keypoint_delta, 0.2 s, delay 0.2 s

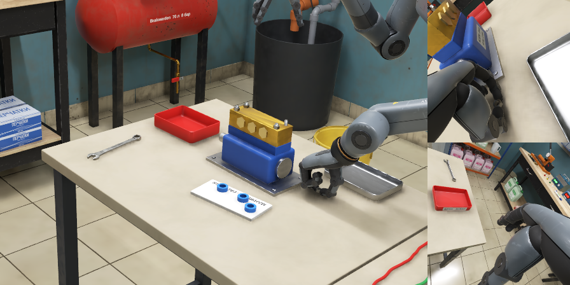R 208 524 1914, 0 100 0, -100 0 3, 96, tips 17 -13 122, 29 106 123, 6 107 125, -18 107 121. L 281 789 1425, 1 100 1, 79 0 -61, 2, tips 17 -32 107, 25 -57 108, 6 -45 63, -14 -42 56. Base. Camera 787, 2 43 90, 100 -5 0

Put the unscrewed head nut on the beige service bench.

R500500500 L500500500505500496495500504t500505500i500495500m500500500r500500501 B500500500
